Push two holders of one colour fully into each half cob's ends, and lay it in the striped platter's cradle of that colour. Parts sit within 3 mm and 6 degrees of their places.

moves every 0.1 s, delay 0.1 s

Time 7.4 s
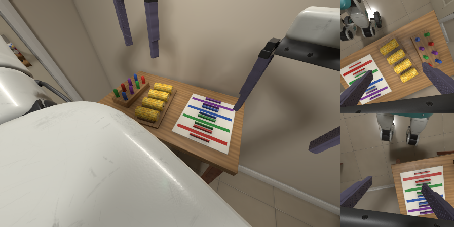C548 R551549287500600500430500571128e590492224 L476536352500600500429500571128e412489317 E545548

hold
L498503498500500498500
L496507495500500494500
L496514491499499490500
L497522489498499487500
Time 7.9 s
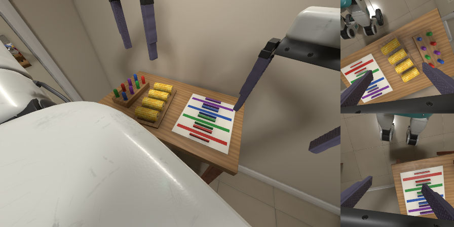C548 R551549287500600500430500571128e590492224 L475538350506600500429504571128e408492318 E545548

L504528489497499486500
L512531490496499486500
L522531492495499489500e497551516
L529530495495499492500e501515505
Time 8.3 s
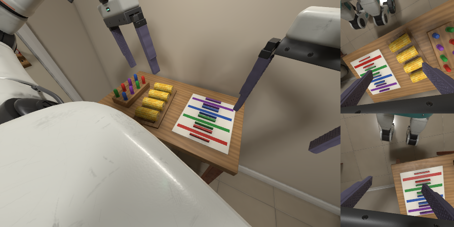C548 R551549287500600500430500571128e590493224 L478551346527596496431523569128e398518323 E545548

L530526497495499495500e501487498
L528520498496499498500e507473499
L527515500496499500500e514468503
L527511500497499501500e521468506
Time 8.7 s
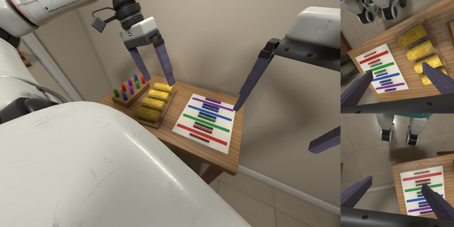C548 R551549287500600500430500571128e590492224 L492562344532594489431532565128e402513325 E545548

L527508500497499502500
L524505499498499504500
L521502498498500505500
L519499497498500505500
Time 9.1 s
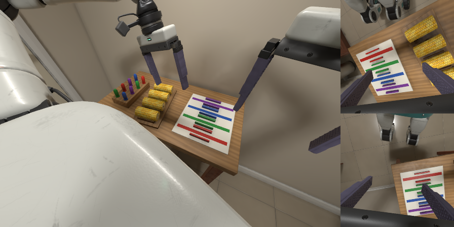C548 R551549287500600500430500571128e590492224 L502565344527595485429530563128e414499327 E545548

L518498497499500505500
L516497497499500506500
L515495497499500507500
L513493496500500508500e530487503
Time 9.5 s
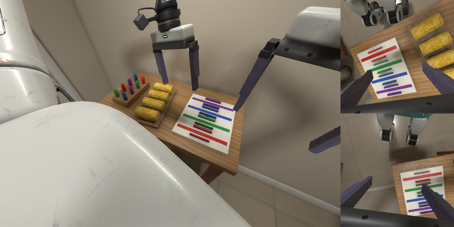C548 R551549287500600500430500571128e590492224 L508564343519597484426525563128e424491328 E545548

L511492495500500509500e528492504
L510490494500500509500e528494504
L510488493500501509500e528495503
L509486492501501510500e529495502
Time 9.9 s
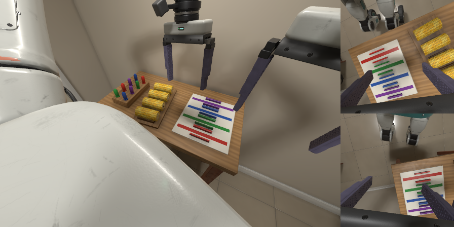C548 R551549287500600500430500571128e590492224 L513560340505599484424514563128e437487329 E545548

L509486490502500511500e531494500
L511486487505499512500e533494498
L515491486507499510500e532498500
L522512491509497501500e518510508
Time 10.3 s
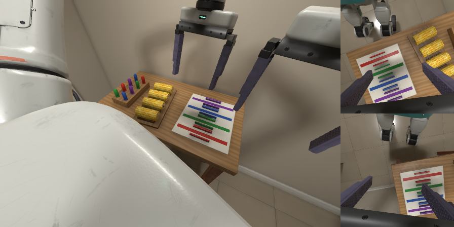C548 R551549287500600500430500571128e590492224 L518553335488599489422498563128e451484329 E545548

L527530497509495492500e503520516
L522531501506496489500e495521517
L515521502503498491500e493514511
L507511501501499495500
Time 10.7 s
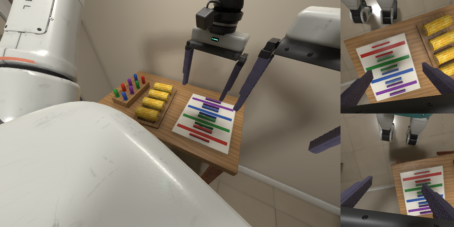C548 R551549287500600500430500571128e590493224 L528564334497600499419498558128e455490334 E545548

hold
hold
L498499500
L491494499499498502500
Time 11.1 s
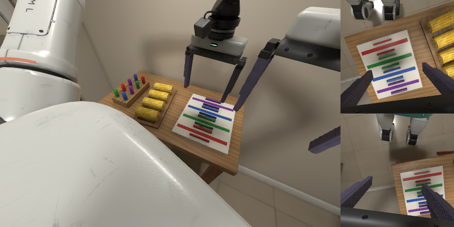C548 R551549287500600500430500571128e590492224 L529566334500600500418500558128e454492335 E545548

L482488498498496504500
L469480497497494506500
L458474495495493508500
L454471494494492509500
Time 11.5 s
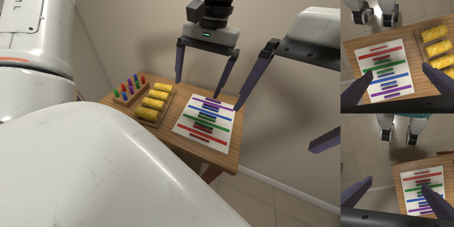C548 R551549287500600500430500571128e590492224 L516557333492600495414496551128e446490334 E545548

L452472494494491509500
L451474494494492507500
L452477494494493506500e468509497
L457481494494493505500e471509496
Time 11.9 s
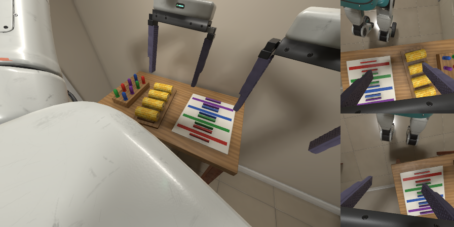C548 R551549287500600500430500571128e590492224 L498547331484598486410491542128e436490332 E545548

L462486495495494503500e472503491
L465490495495496501500e471501488
L465493495495497499500e469505487
L465499495495497496500e464515488
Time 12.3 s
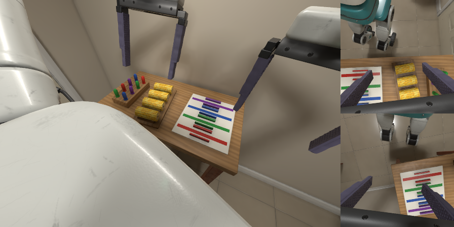C548 R551549287500600500430500571128e590493224 L479541328484596476406493534128e419494327 E545548

L467506494495498493500e460527490
L476515495495500489500e463538494
L487523496496503486500e469549499
L500528498498505485500e480554505
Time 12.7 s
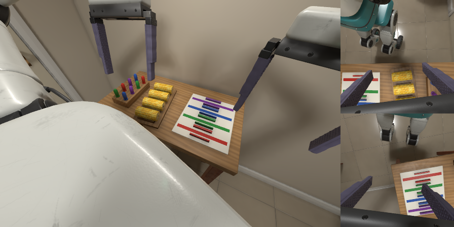C548 R551549287500600500430500571128e590492224 L469546326498595470406508533128e406505324 E545548

L511529500500507485500
L522528501501508486500
L528526502502508488500
L523518502502506492500
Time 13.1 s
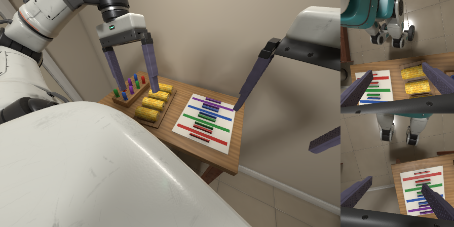C548 R551549287500600500430500571128e590492224 L476558326516594469415529543128e401529328 E545548

L516509502502504495500
L518507502502504497500
L525507503503505497500
L527505504503505498500e515454499
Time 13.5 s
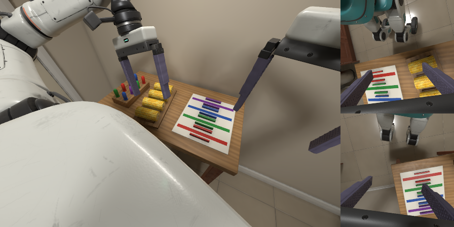C548 R551549287500600500430500571128e590492224 L486564327520593471421533552128e402518327 E545548

L526502505503505499500e520461502
L525500505504504501500e524463502
L525497505504503502500e527465502
L524495505504503503500e530468502
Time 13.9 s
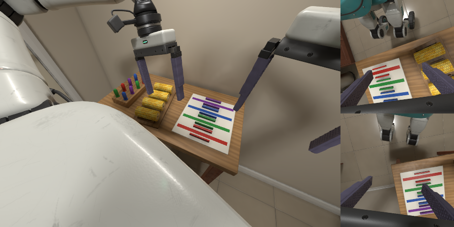C548 R551549287500600500430500571128e590492224 L497564329516595474424529559128e413501328 E545548

L524493505504503503500e532470501
L523492505504502504500
L523490505504502506500
L523488505504502507500e540483502
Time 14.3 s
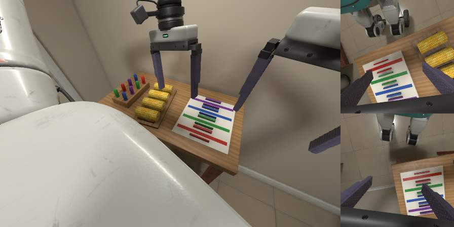C548 R551549287500600500430500571128e590492224 L507561331508598480425519563128e429488328 E545548

L523487506505501508500e539491505
L523486507506500509500e542495506
L523484506506499510500e544496504
L523487505506498510500e542498502
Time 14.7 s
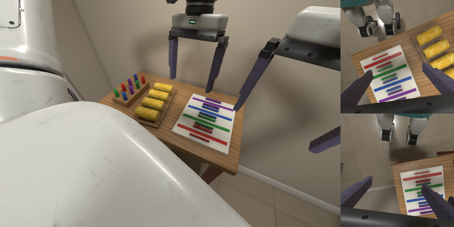C548 R551549287500600500430500571128e590492224 L517554334494599488424503565128e448485330 E545548

L522491504506498509500e539504504
L520498503507497506500e531518513
L518518501507496497500e509526519
L515535499506495490500e489522516
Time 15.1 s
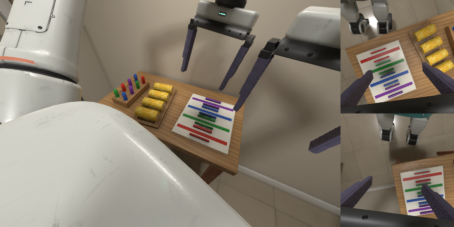C548 R551549287500600500430500571128e590492224 L525553335485599496421491561128e460488332 E545548

L509533498503497488500e482515511
L504522497501499491500e483510507
L501511498500499495500
hold
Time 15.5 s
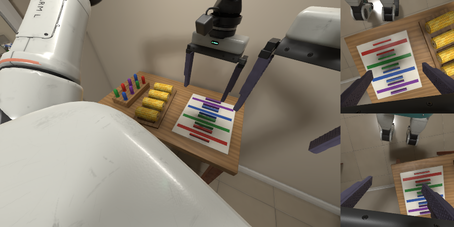C548 R551549287500600500430500571128e590492224 L529565334500600500418500558128e454496338 E545548

hold
L499499500500501500500
L491496500500503501500
L481491500499505502500
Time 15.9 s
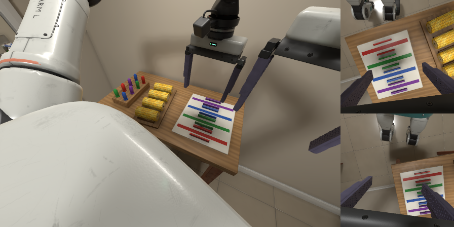C548 R551549287500600500430500571128e590492224 L528565334500600500419500558128e454496338 E545548

L467485501497508504500
L456481501497511505500
L451480501497513505500
L450481501497513505500
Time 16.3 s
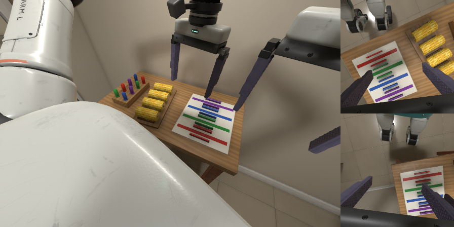C548 R551549287500600500430500571128e590492224 L513558335495600497427498569128e444496337 E545548

L451482502498512504500
L453483502498512504500e467507493
L458486502498510503500e471502490
L464490502498508502500e474500488
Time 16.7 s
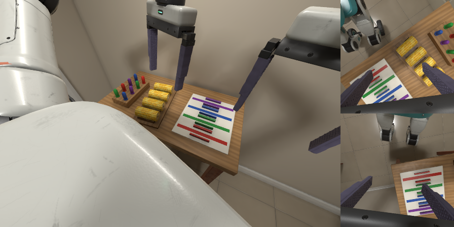C548 R551549287500600500430500571128e590493224 L492551335489599495441498581128e428500335 E545548

L468492503499507502500e476501488
L470493504499507501500e477503488
L472495504499506499500e476506489
L472497504500505498500e476512490
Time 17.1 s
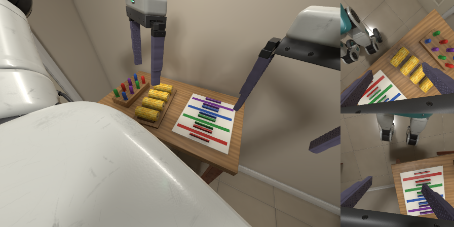C548 R551549287500600500430500571128e590492224 L478547337488599494451499587128e416501330 E545548

L474500505500504496500e476521493
L477503506500503495500e476525493
L484508507501501492500e478529494
L494513508501499490500e481536497
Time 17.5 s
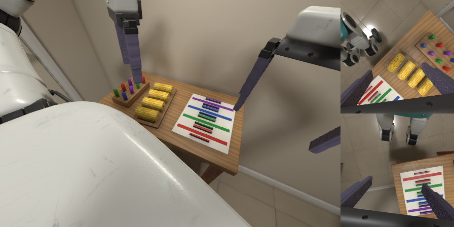C548 R551549287500600500430500571128e590492224 L467549339498600495455503589128e403514326 E545548

L509518508501496488500e490542504
L521521508502493487500
L530520506502490488500
L536517504501490489500
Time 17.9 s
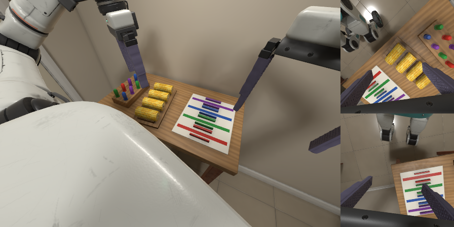C548 R551549287500600500430500571128e590492224 L475557343518598498448511585128e401530328 E545548

L535513502501492491500
L531508501500493494500
L531504500500493496500
L533502499500494497500
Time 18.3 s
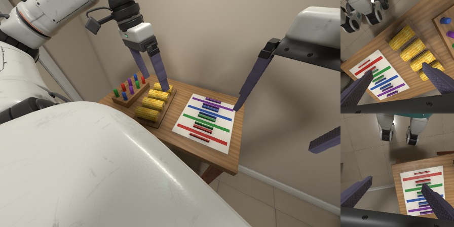C548 R551549287500600500430500571128e590492224 L488561343526596501441515579128e401526328 E545548

L533500498499495499500
L531497498499495500500
L530494497499496501500
L528492495499497502500
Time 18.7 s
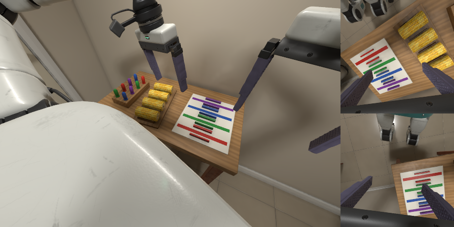C548 R551549287500600500430500571128e590492224 L501561342526596502435516574128e408504326 E545548

L527491494498498503500
L525490494498499505500
L524488494498499506500
L523486493498499507500e539481501
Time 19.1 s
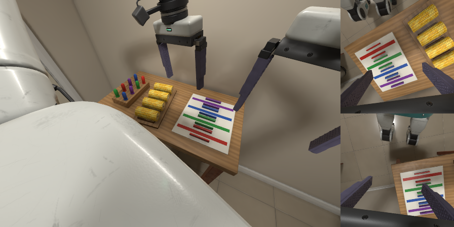C548 R551549287500600500430500571128e590492224 L514556340518598500431513571128e428486326 E545548

L520484492497500509500e539488504
L518483491497501510500e540492504
L516484490497501511500e540495503
L515486490497501511500e540498503
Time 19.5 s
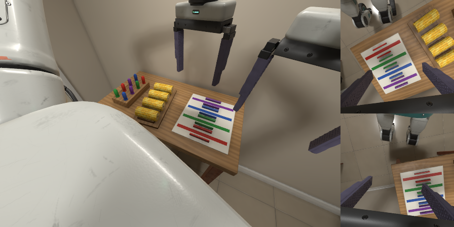C548 R551549287500600500430500571128e590492224 L521550336505600496430506571128e441482327 E545548

L514497490498498511500e538506507
L513511492499495509500e532521517
L510529498502491502500e512527522
L506542504505489495500e493521517
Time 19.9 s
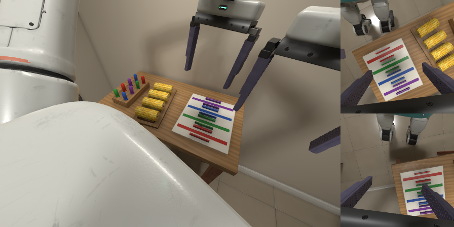C548 R551549287500600500430500571128e590492224 L527553333491599495425497566128e458489333 E545548

L504538504505491493500
L503526503504494494500
L502512502502496496500
hold
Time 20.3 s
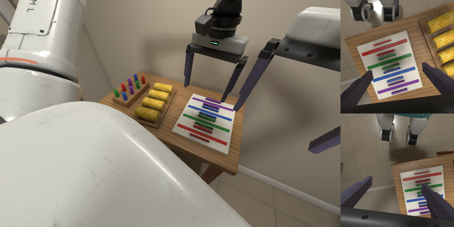C548 R551549287500600500430500571128e590492224 L529565334499600500419499558128e455492336 E545548

L500500500
hold
L500500500
L499499501
L498498502
L497497504501499500500
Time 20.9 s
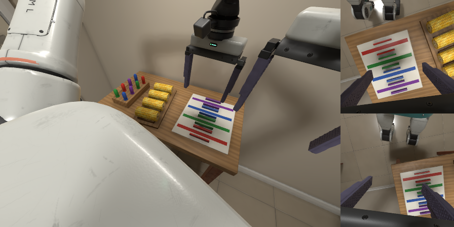C548 R551549287500600500430500571128e590492224 L529565334500600500418500557128e454492336 E545548

L494495507502497500500
L492493510502496500500
L490492512502496499500e489495496
L488491513502496499500e487493494
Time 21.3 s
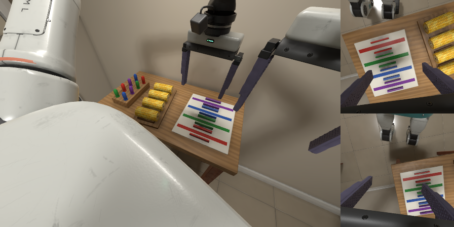C548 R551549287500600500430500571128e590493224 L526563338500600502416499554128e450491335 E545548

L486489514503495499500e485493494
L484487516503493499500e484494494
L481487517503492499500e482494493
L479486517503492499500e479495492
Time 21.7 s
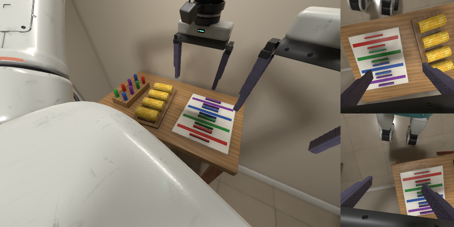C548 R551549287500600500430500571128e590492224 L520559344502600506412499547128e444489333 E545548

L477485517503492498500e478496491
L475485517503491498500e476497490
L473485517503491498500e475498490
L471485516502490497500e473499489
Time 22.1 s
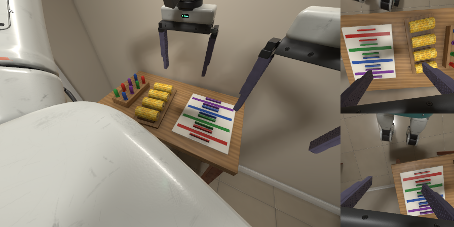C548 R551549287500600500430500571128e590492224 L509551352504599511406500534128e431487328 E545548

L470486514501490496500e472501489
L469488513501490496500e472504489
L469489511500490496500e473506489
L470491509499490496500e473509489
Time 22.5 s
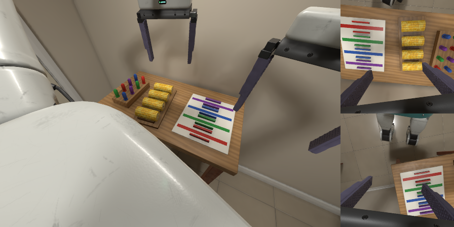C548 R551549287500600500430500571128e590493224 L496546358509599513402506519128e418490323 E545548

L471493507499490495500e473512490
L472496505498491494500e473515490
L474499502497492494500e474517491
L477501500496493494500e477518492
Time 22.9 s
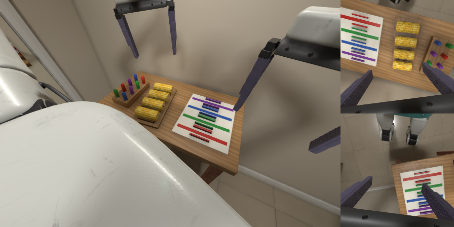C548 R551549287500600500430500571128e590492224 L484543361515598513401514507128e409494320 E545548

L480503499496494493500e479521494
L484505498495495493500e481524496
L488507496495496493500e485525498
L493508494495497493500
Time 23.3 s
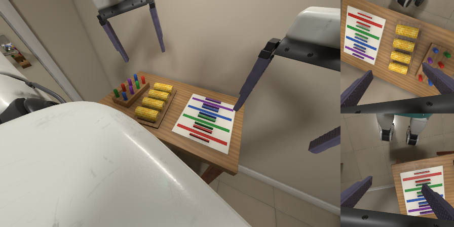C548 R551549287500600500430500571128e590493224 L476544360525596508403526496128e399504317 E545548

L497508493494499493500
L501508492494501494500e494525505
L505507491495502494500e497526507
L509507490495503494500e500527509
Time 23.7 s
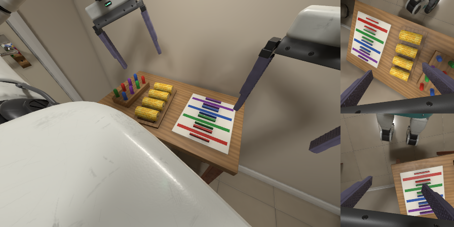C548 R551549287500600500430500571128e590492224 L474548357536593500407536492128e394516318 E545548

L512506489495504495500e503526511
L515504488496506496500e507521513
L517502487497507496500e509518514
L518500487498507497500e511517516
